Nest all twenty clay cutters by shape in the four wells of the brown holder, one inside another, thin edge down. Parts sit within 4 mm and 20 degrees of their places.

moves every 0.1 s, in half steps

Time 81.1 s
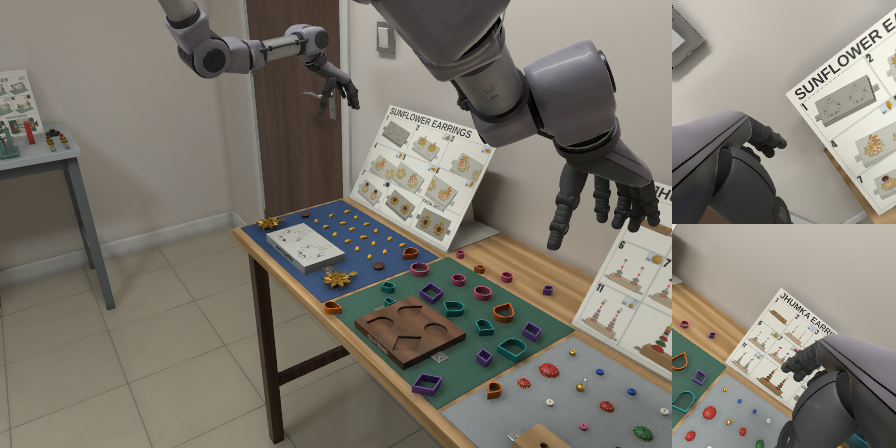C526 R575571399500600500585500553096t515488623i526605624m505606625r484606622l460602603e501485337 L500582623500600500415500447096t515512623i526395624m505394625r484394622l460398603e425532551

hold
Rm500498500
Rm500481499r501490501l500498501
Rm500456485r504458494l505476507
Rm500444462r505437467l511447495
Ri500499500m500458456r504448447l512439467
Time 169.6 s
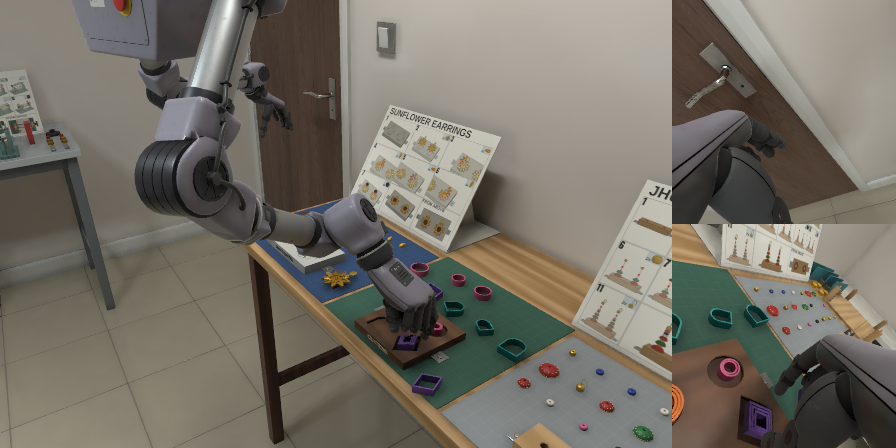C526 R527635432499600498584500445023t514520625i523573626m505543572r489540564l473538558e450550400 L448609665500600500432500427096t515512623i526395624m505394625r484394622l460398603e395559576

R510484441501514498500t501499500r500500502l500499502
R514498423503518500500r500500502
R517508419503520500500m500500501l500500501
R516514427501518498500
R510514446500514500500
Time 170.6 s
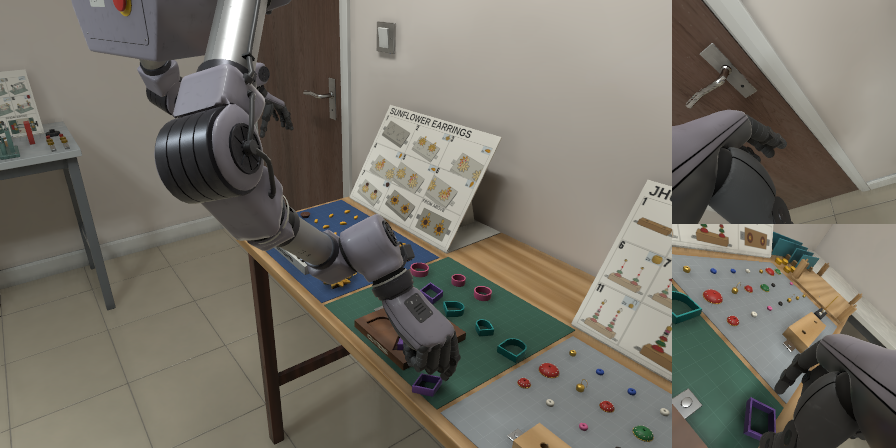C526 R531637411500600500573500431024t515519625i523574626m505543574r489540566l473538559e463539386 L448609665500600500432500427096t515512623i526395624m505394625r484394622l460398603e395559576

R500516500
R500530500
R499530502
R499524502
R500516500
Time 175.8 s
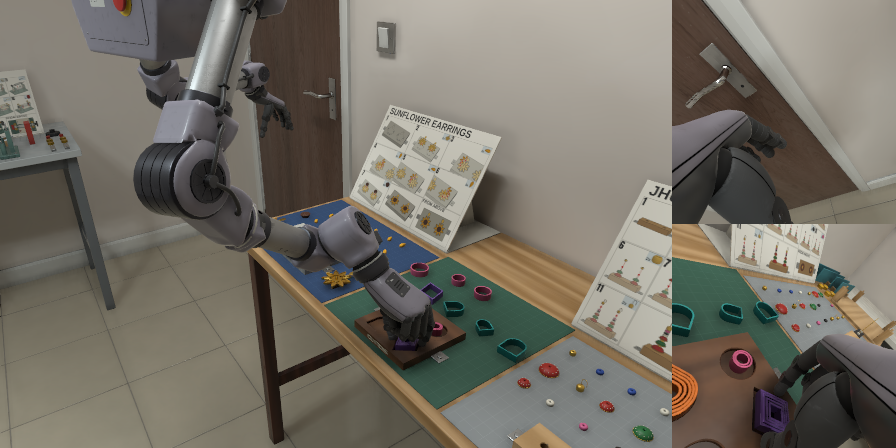C526 R526641435502600500586498449025t515519625i523573626m505543570r489541563l473538557e449551403 L448609665500600500432500427096t515512623i526395624m505394625r484394622l460398603e395559576

Rm500500504
Rl500500502
Rr500500501
R500494500t501501500
R500480500
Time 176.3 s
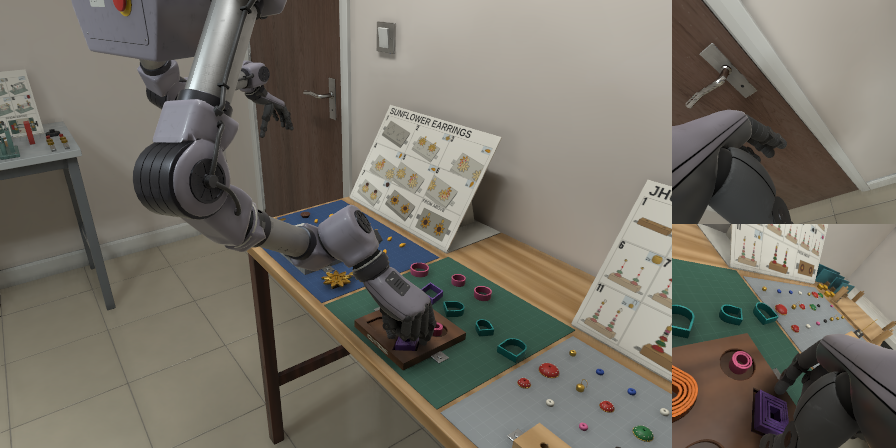C526 R526640435502600501586498449025t515518625i523573625m505543574r489540566l473538559e449551402 L448609665500600500432500427096t515512623i526395624m505394625r484394622l460398603e395559576

R502470507500496500500t500497500i500503500
R509468520500488500500t500498500
R522472546499472502500
R534476575499452502500
R545486596499438502500
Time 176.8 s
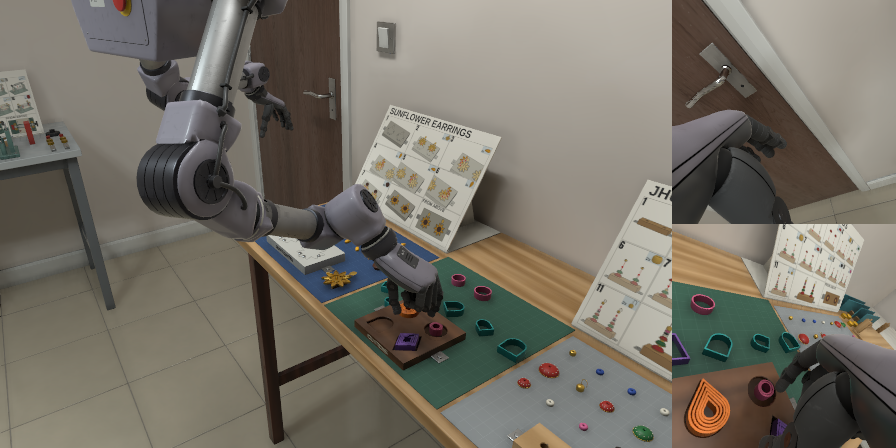C526 R531633447501600500597499474028t515516625i523576626m505543574r489540566l473538559e450552402 L448609665500600500432500427096t515512623i526395624m505394625r484394622l460398603e395559576

R548498606500432503500
R548508606500432503500
R549516607500430500500
R544520595500438500500
R533516571502456501500
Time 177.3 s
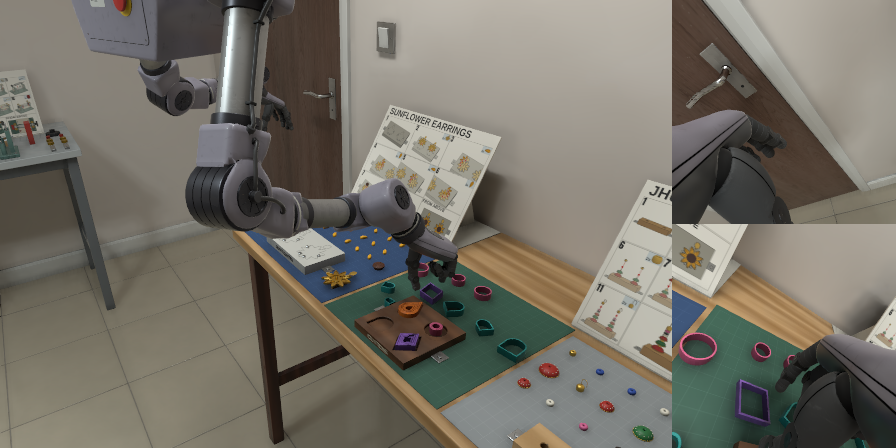C526 R544636473500600500595500532028t515516625i523576626m505543574r489540566l473538559e460562414 L448609665500600500432500427096t515512623i526395624m505394625r484394622l460398603e395559576

R518510538502474501500
R507506514
hold
hold
R498500499500500500500
R498508499
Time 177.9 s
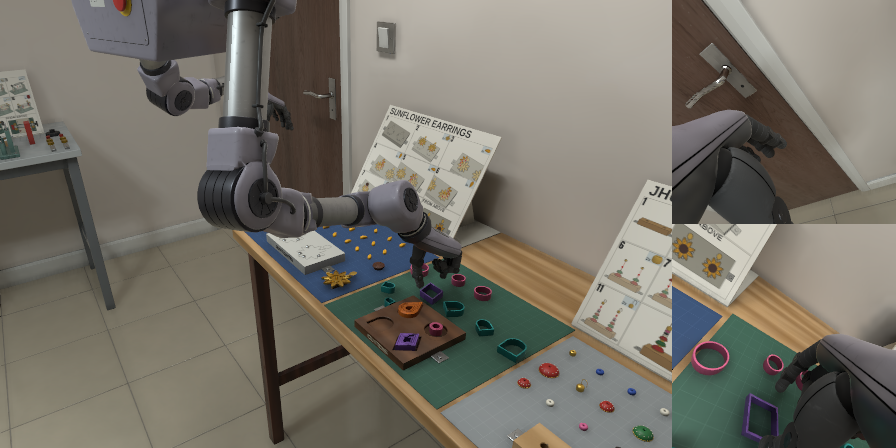C526 R545637477500600500592500539028t515516625i523576626m505543574r489540566l473538559e463564417 L448609665500600500432500427096t515512623i526395624m505394625r484394622l460398603e395559576

R500522500
R500530500
R500526500
R500520500
R500514500
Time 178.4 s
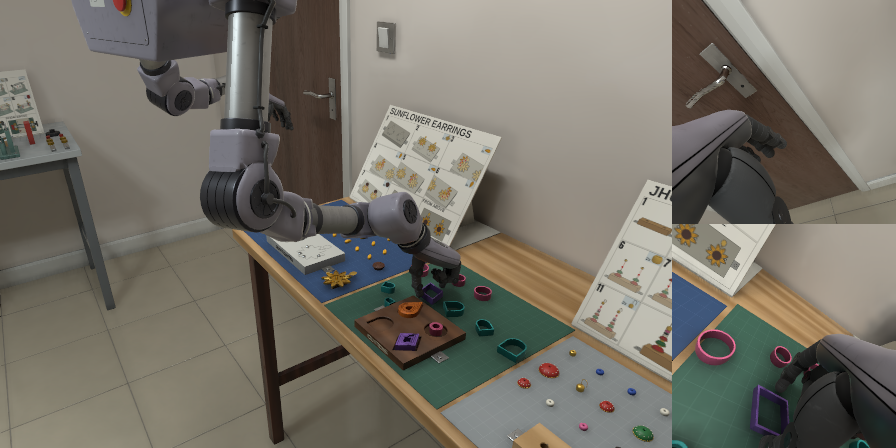C526 R545643476500600500592500539028t515516625i523576626m505543574r489540566l473538559e463565420 L448609665500600500432500427096t515512623i526395624m505394625r484394622l460398603e395559576

Rt500505500i500497500
Rt500506500i500495500
R500500500t500506500
Rt500505500i500495500
Rt500501500i500499500
Rt501503499i500497499m500500499r500500499l500500499
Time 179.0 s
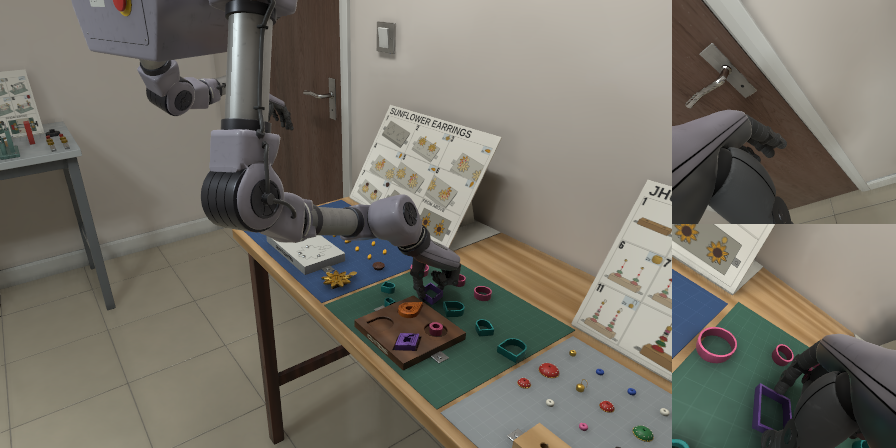C526 R545644476500600500592500539021t515522625i523572626m505543574r489540566l473538559e463565420 L448609665500600500432500427096t515512623i526395624m505394625r484394622l460398603e395559576

R500492500m500500497r500500497l500500498
R499476502t501505499i500495499
R496466492500504500500t500505500m500500497r500500497l500500498
R491462480500512500500r500501498l500501498
R480466455500528500500
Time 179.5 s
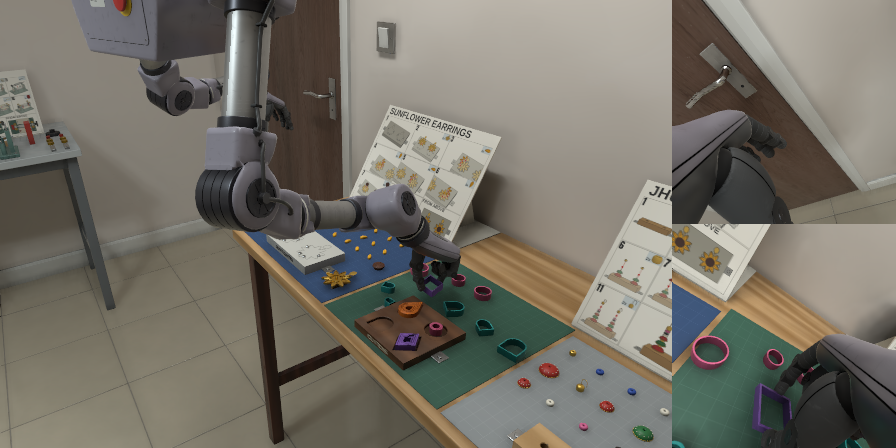C526 R544638475500600500593500537021t515522625i523572625m505543570r489540563l473538557e462563416 L448609665500600500432500427096t515512623i526395624m505394625r484394622l460398603e395559576

R466470425500546500500
R455478404500560500500
R452488394500566500500
R452498394500566500500
R452502394498566499500
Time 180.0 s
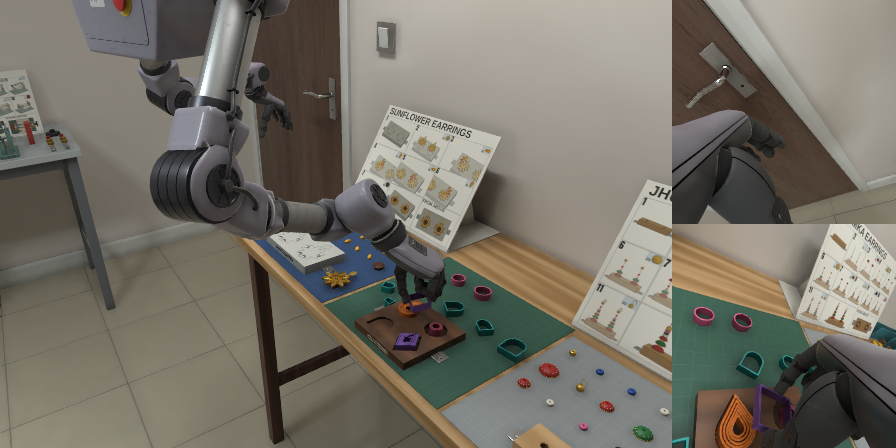C526 R534632453500600501599500489020t515522625i523572625m505543570r489541562l473539556e452553403 L448609665500600500432500427096t515512623i526395624m505394625r484394622l460398603e395559576

R460502407497558500500
R469502433499542502500
R483502460500524500500
R493502484498510499500
hold
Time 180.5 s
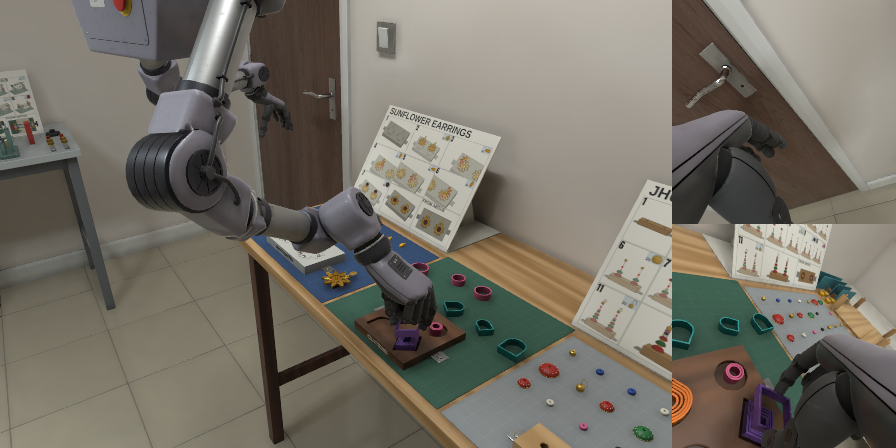C526 R526633434500600500588500452020t515522625i523572625m505543570r489541562l473539556e449547398 L448609665500600500432500427096t515512623i526395624m505394625r484394622l460398603e395559576

hold
hold
R500510500500502503500
R502520501
R502522501
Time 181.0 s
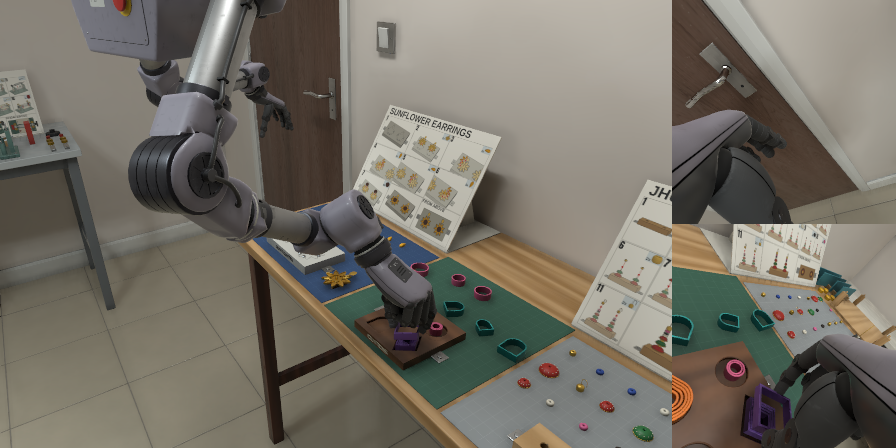C526 R526634434499600500587501451020t515522625i523572625m505543570r489541562l473539556e450549399 L448609665500600500432500427096t515512623i526395624m505394625r484394622l460398603e395559576

R500518500
R498514499
R500512500
R500512500
R500512500500502500500
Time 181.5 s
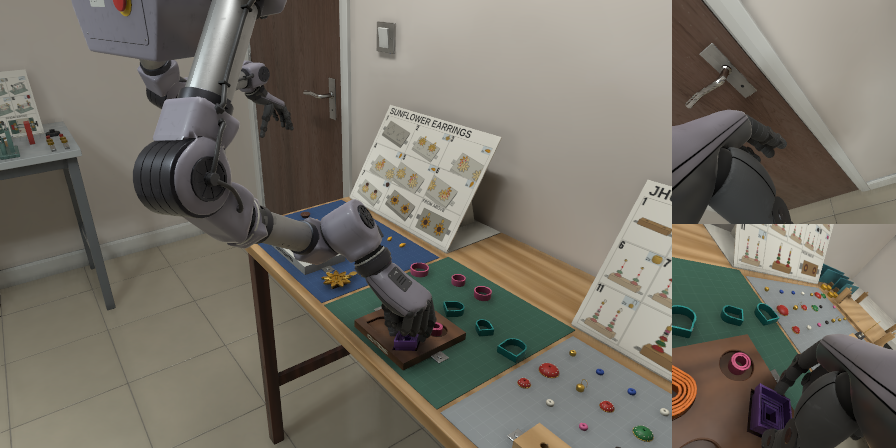C526 R526639435499600500587501451020t515522625i523572625m505543570r489541562l473539556e450550401 L448609665500600500432500427096t515512623i526395624m505394625r484394622l460398603e395559576

R500512500
R499510502
R500506500
R500504500
hold
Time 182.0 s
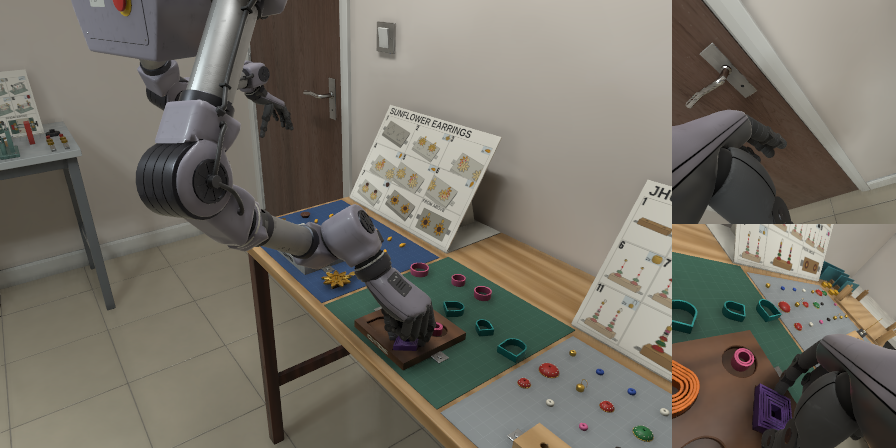C526 R526641435499600500587501450020t515522625i523572625m505543570r489541562l473539556e450551402 L448609665500600500432500427096t515512623i526395624m505394625r484394622l460398603e395559576

hold
Rt501503499i499497500
Rt501501500i500499500
Rt500499500i500500499
Ri500501500
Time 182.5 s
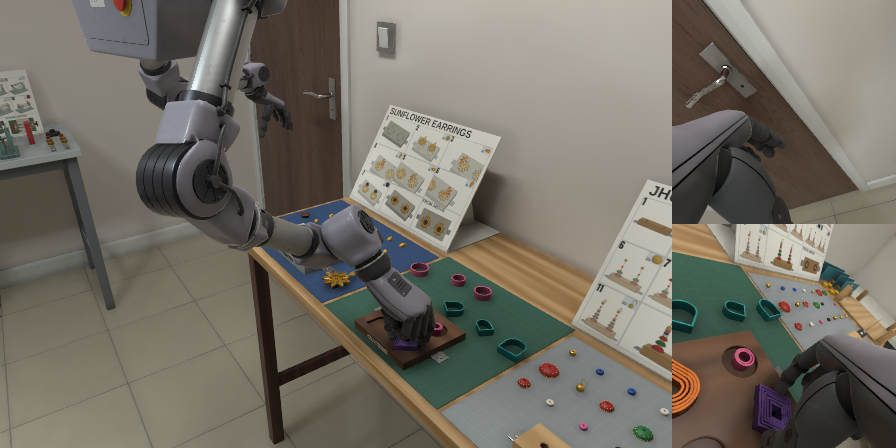C526 R526641435499600500587501450021t515521625i523572625m505543570r489541562l473539556e450552402 L448609665500600500432500427096t515512623i526395624m505394625r484394622l460398603e395559576

Rt500499500i500501500
Rt500499500i500501500
Rt500496500i500503500
Rt500495500
hold
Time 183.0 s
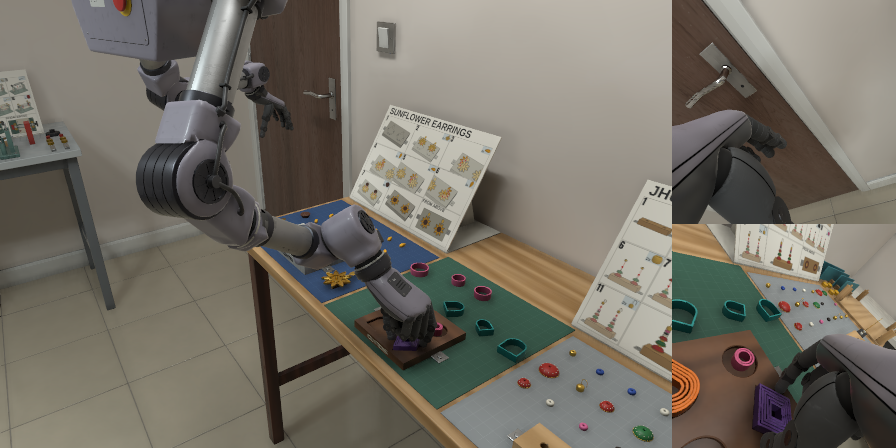C526 R526641435499600500587501450026t515518625i523576625m505543570r489541562l473539556e450552402 L448609665500600500432500427096t515512623i526395624m505394625r484394622l460398603e395559576

Rt500498500i500499500
R500498500t500499500i500499500m500500501r500500501l500500501
R500486500
R500474503500498500500t500504499i500499500m500500504r500499504l500499504
R500468510500492500500t501507499i500496500r500499504
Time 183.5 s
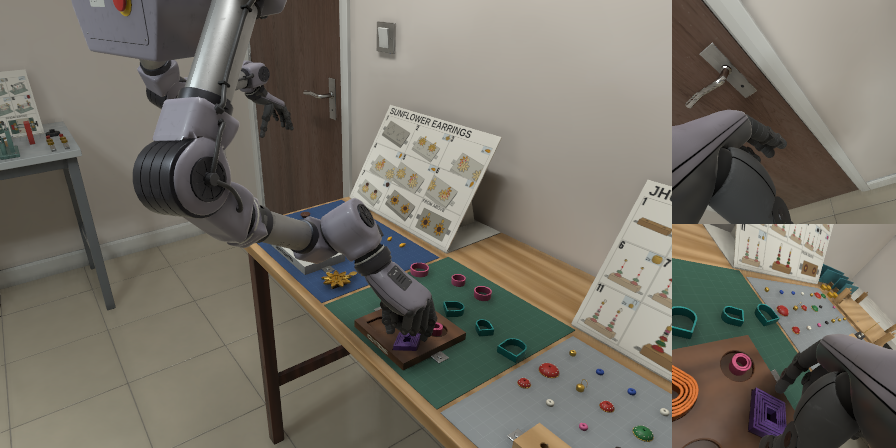C526 R526637435499600500587501451026t515518624i523575625m505543572r489540564l473538558e449550401 L448609665500600500432500427096t515512623i526395624m505394625r484394622l460398603e395559576

R497470523500482500500t500506500i499492500m500500503
R493478549500464500500t500504500i499496500
R491486570500448500500t500503500i500496500
R491496583500438500500t500504500i500496500
R492504586500436500500
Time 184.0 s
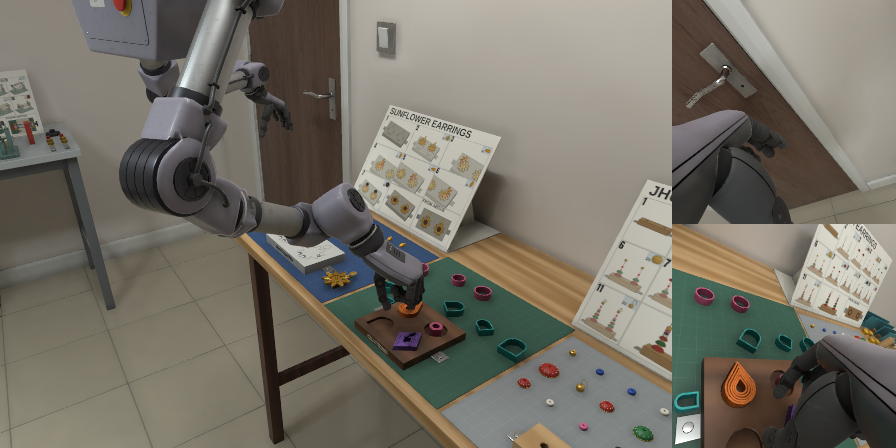C526 R524633451499600499600501491015t515525624i522567625m505543574r489540566l473538560e444551404 L448609665500600500432500427096t515512623i526395624m505394625r484394622l460398603e395559576

R492514589503434500500t500499500i500499500
R492518586503436500500t500503499i500497499m500500498r500500498l500500499
R494516565503452500500t500501500i500499500m500501500r500500499l500500499
R496512543503468500500t500502500i500498500m500501500
R498508522t500502500i500498500m500500499r500500499l500500499
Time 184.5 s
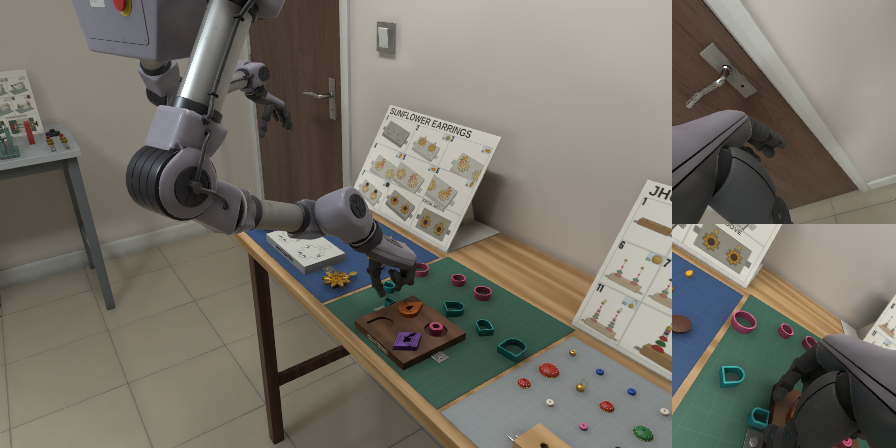C526 R522637468500600500594500534012t515527624i522564625m505544574r489540565l473538559e442556413 L448609665500600500432500427096t515512623i526395624m505394625r484394622l460398603e395559576

R499502507500494500500t500503500m500499497r500500498l500500498
Rt500501500i500502500m500499501r500500501l500500501
Rm500500502
R500504500t500499500
R498514499502500501500
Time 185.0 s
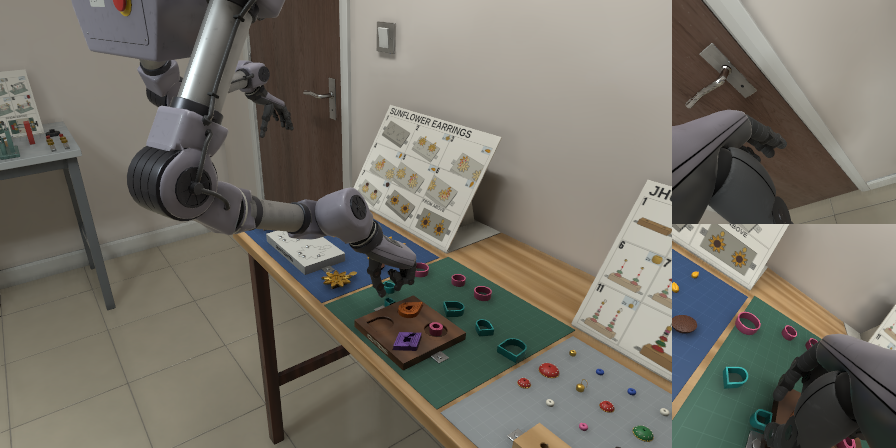C526 R522638469500600500594500535011t515528624i522565625m505544574r489540566l473538560e442556413 L448609665500600500432500427096t515512623i526395624m505394625r484394622l460398603e395559576

R498526499
R500528500
R500524503
R500516500
R500510500t500501500
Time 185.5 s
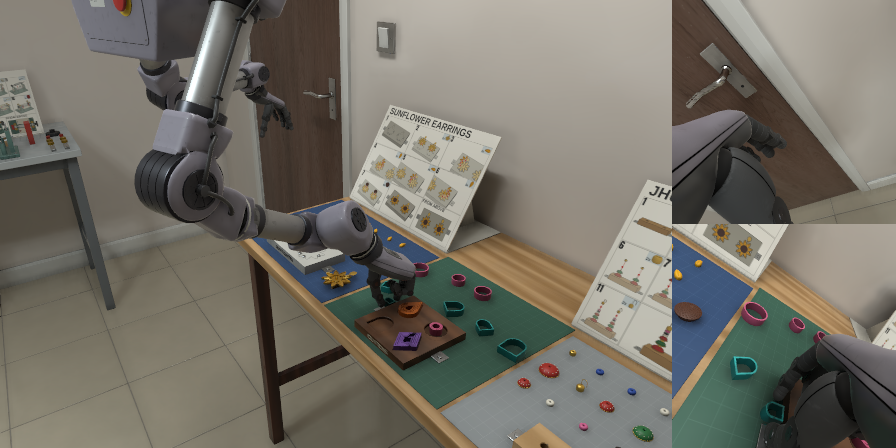C526 R522644468500600500594500535011t515528624i522566625m505544574r489540566l473538560e444557415 L448609665500600500432500427096t515512623i526395624m505394625r484394622l460398603e395559576

Rt500504500i500496500
R500502500
Rt500505500
Rt500505500i499496500
Rt500505500
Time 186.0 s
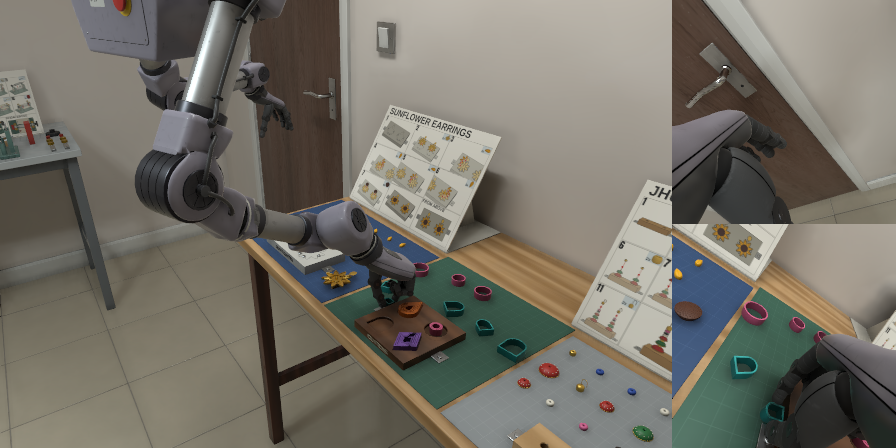C526 R522644469500600500594500535006t515531625i522561625m505544574r489540566l473538560e444558415 L448609665500600500432500427096t515512623i526395624m505394625r484394622l460398603e395559576

Rt500505500i499496500
Rt500502500i500499500
R500498500t501503499i500496499m500500498r500500499l500500499
R498484499t501502499m500500497r500500497l500500498
R498470499500502500500t501505499i500494499m500500497l500500497
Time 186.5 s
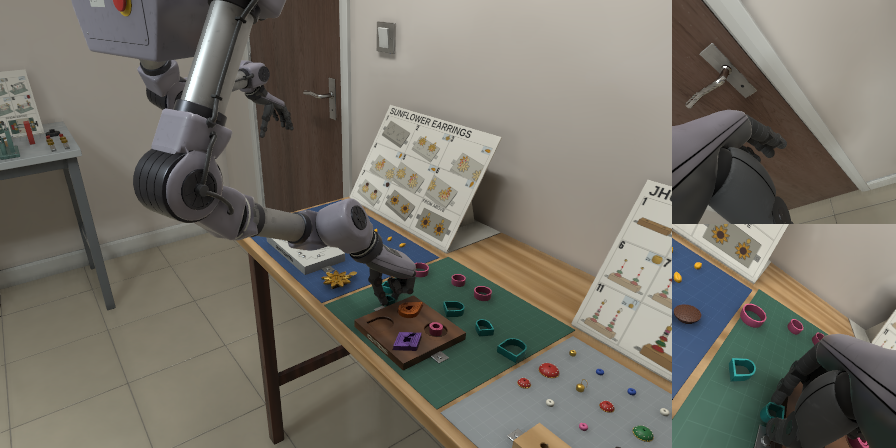C526 R522642468500600500594500535004t515532625i522560626m505544572r489540564l473538558e443557414 L448609665500600500432500427096t515512623i526395624m505394625r484394622l460398603e395559576

R498462496500508500500m500500497r500500497
R498464493500518500500
R496472486500536500500
R492482481500552500500
R491490477500560500500
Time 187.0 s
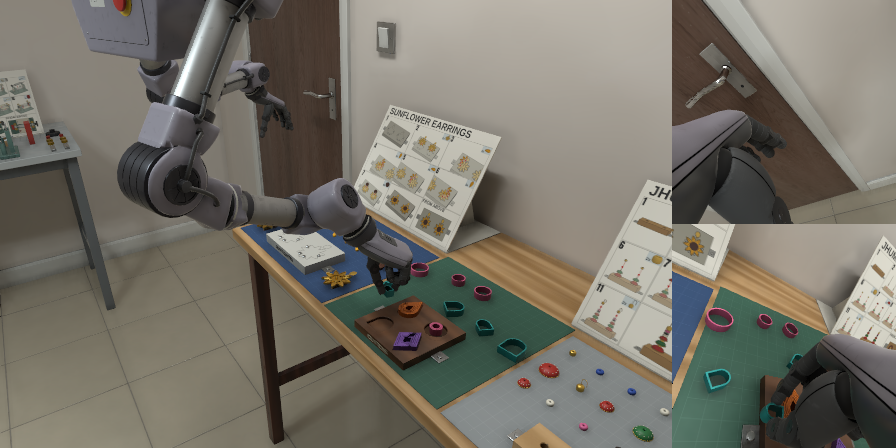C526 R521634465499600501600500505004t515533625i522559626m505544570r489540562l473538557e438555415 L448609665500600500432500427096t515512623i526395624m505394625r484394622l460398603e395559576

R490494474500564500500
R490498474498564499500
R490500474498564499500
R490502474497566500500
R492502475499566502500
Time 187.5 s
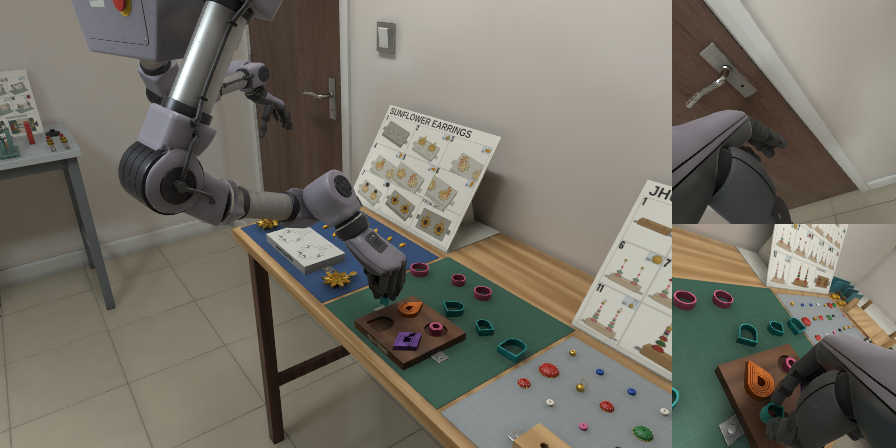C526 R518634458500600501588500452004t514533625i522559626m505544570r489540562l473538557e435558423 L448609665500600500432500427096t515512623i526395624m505394625r484394622l460398603e395559576

R492504475500564500500
R490504474497566500500
R490506474499566502500
R492506478499562502500
R494504482499548502500
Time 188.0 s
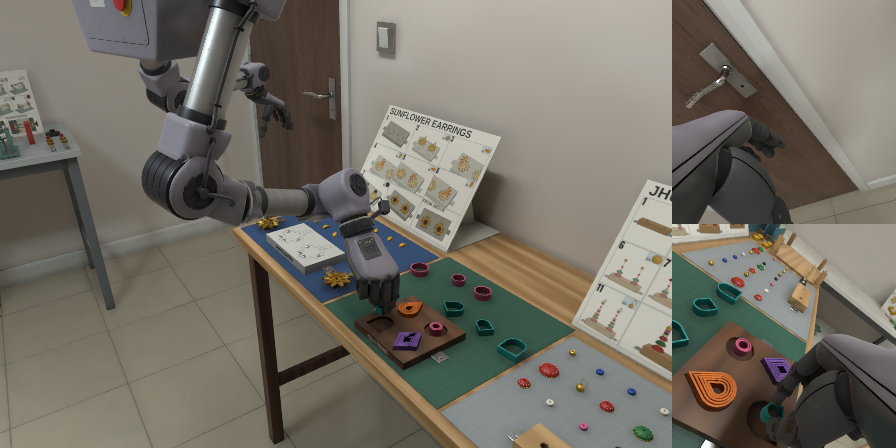C526 R516635451500600501542500409004t514533625i522559626m505544570r489540562l473538557e441562428 L448609665500600500432500427096t515512623i526395624m505394625r484394622l460398603e395559576

R496502486499532502500
R498502493499516502500
hold
hold
R500502500496504499500
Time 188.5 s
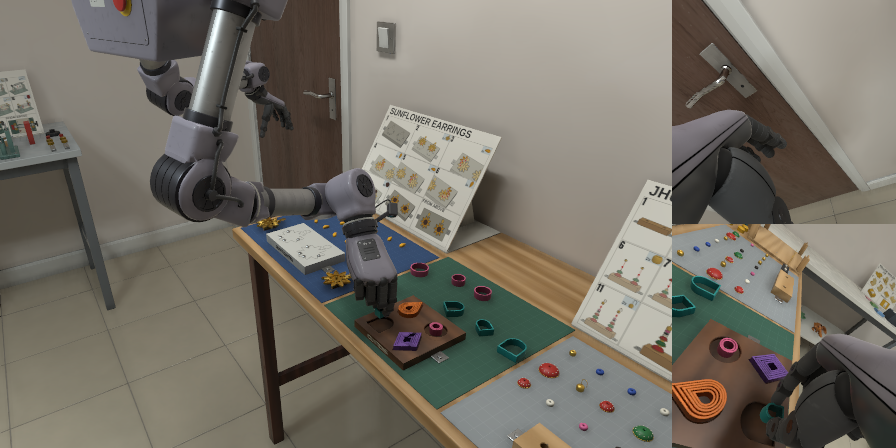C526 R515635450500600500532500405004t514533625i522559626m505544570r489540562l473538557e443563429 L448609665500600500432500427096t515512623i526395624m505394625r484394622l460398603e395559576

R500506500493506499500
R500516503
R499526502500502500500
R500526500500502500500
R500520500
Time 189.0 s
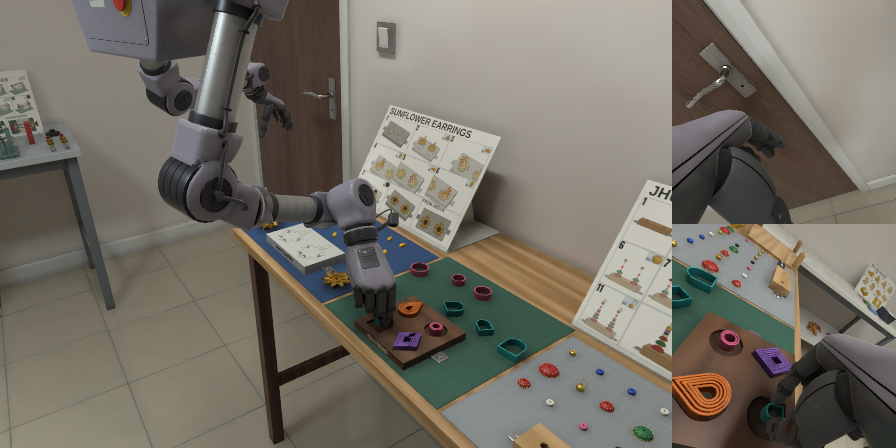C526 R515640450500600497528497404004t514533625i522559626m505544570r489540562l473538557e445565431 L448609665500600500432500427096t515512623i526395624m505394625r484394622l460398603e395559576

R502512501
R500508500
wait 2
Rt501503499i500496498r500501500l500501499
Rt500501500i500499500r500501500l500500499
Rt500499500i500501500r500499500l500499500
Rr500499500l500499501
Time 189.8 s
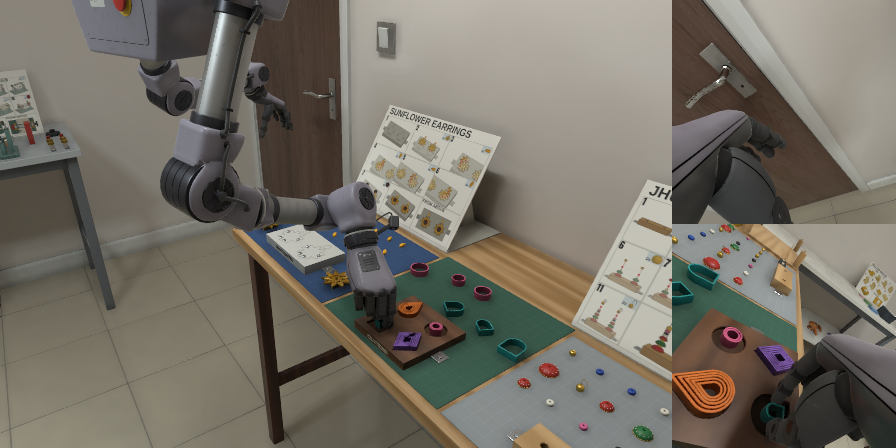C526 R515641450500600497528497404005t514532625i522560626m505544570r489540562l473537556e446565432 L448609665500600500432500427096t515512623i526395624m505394625r484394622l460398603e395559576

Rt500499500i500501500
Rt500499500i500501500
Rt500497500i500503500
Rt501495500i501505500m500500501r500500501l500500501
Rt501496500m500500503r500500503l500500502
Ri500502500
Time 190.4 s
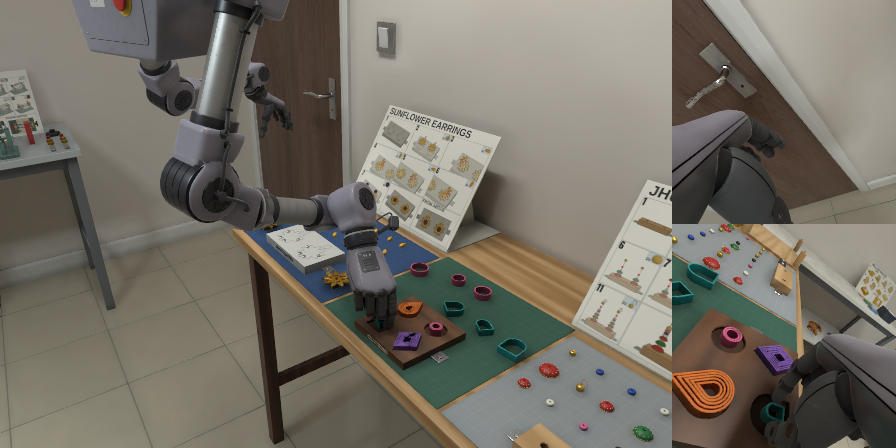C526 R515641450500600497528497404009t515529625i522564626m505544571r489540563l473537558e446565432 L448609665500600500432500427096t515512623i526395624m505394625r484394622l460398603e395559576

Rt500497500i500502500m500500503r500500503
Rl500500501
R500498500t500497500
R500486500t500497500i500502500
R502474501t500496500i500502500
R511470509500498500500t500495500i500504500
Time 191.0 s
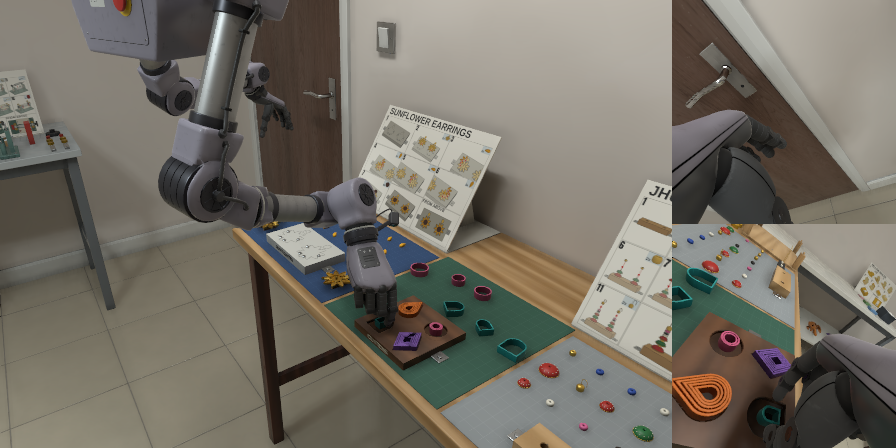C526 R515638450500600497529497404014t515526624i522566626m505544574r489540566l473537559e445565431 L448609665500600500432500427096t515512623i526395624m505394625r484394622l460398603e395559576

R525470523500494500500t500495500i501506500
R551474545500488500500
R575478564502482501500
R590486574503480500500
R593496576503480500500
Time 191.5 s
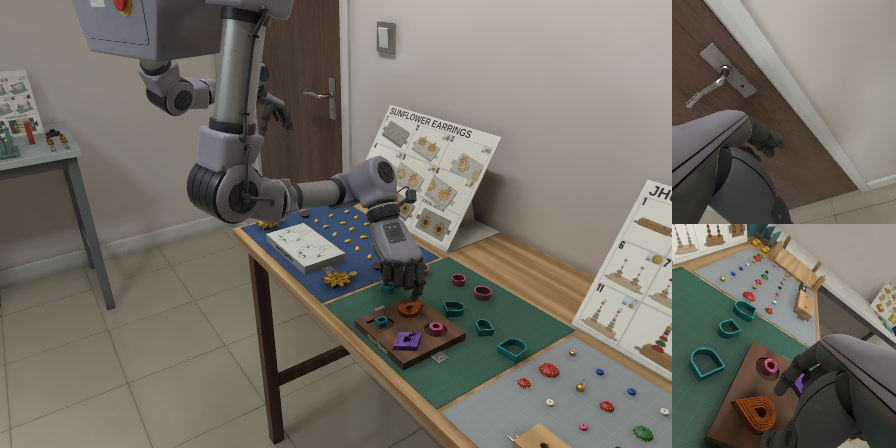C526 R530632463500600498540498408021t515521624i523572626m505544574r489540566l473537559e455569439 L448609665500600500432500427096t515512623i526395624m505394625r484394622l460398603e395559576

R592504578502478501500
R592508578502478501500
R592514578501478498500
R588518575501480498500
R567516557503484500500
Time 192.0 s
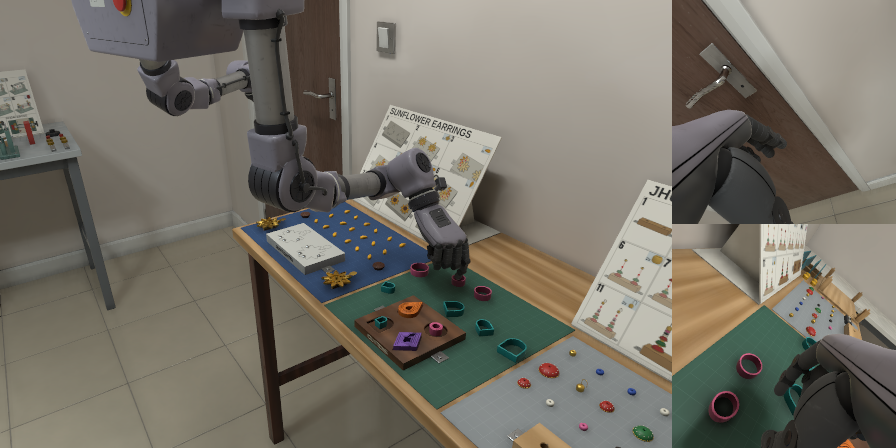C526 R553635482500600499556499417021t515521624i523572626m505544574r489540566l473537559e476572456 L448609665500600500432500427096t515512623i526395624m505394625r484394622l460398603e395559576

R543510535503490500500
R519506515
R506502505501498498500
hold
hold
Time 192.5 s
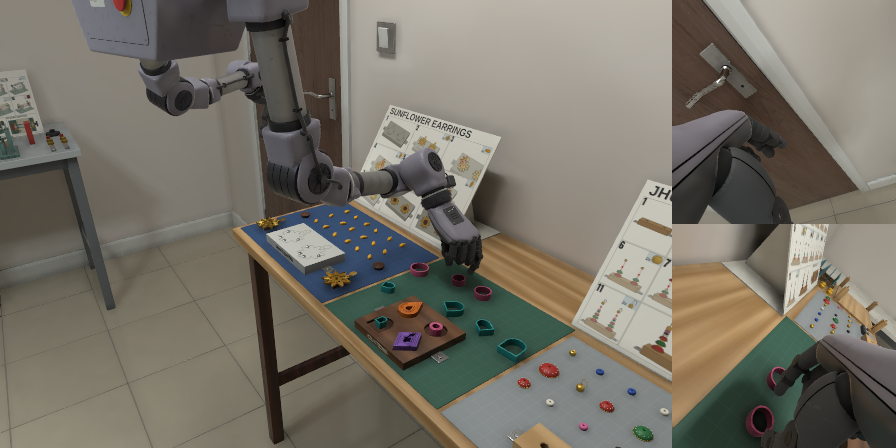C526 R561637489500600500561500421021t515521624i523572626m505544574r489540566l473537559e481572460 L448609665500600500432500427096t515512623i526395624m505394625r484394622l460398603e395559576

hold
R500516500
R500530500
R500530500
R500522503
